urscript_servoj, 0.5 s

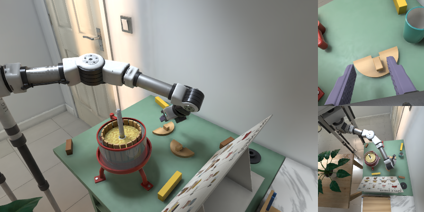R joints -41 90 109 49 105 109 -138, 784 313 105, -46 50 -73, 73 68 0, 49. Torso joints 646. Base. Camera 911 -407 646, -19 81 -55, 98 21 -2
servoj([-0.7091, 1.5627, 1.9016, 0.8541, 1.8378, 1.8945, -2.4157])
rq_move(141)
set_torso([0.646])
set_base([0.000, 0.000, 0.0000])

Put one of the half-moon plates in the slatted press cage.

servoj([-0.5735, 1.5359, 1.9932, 0.5473, 1.7250, 1.8689, -2.3782])
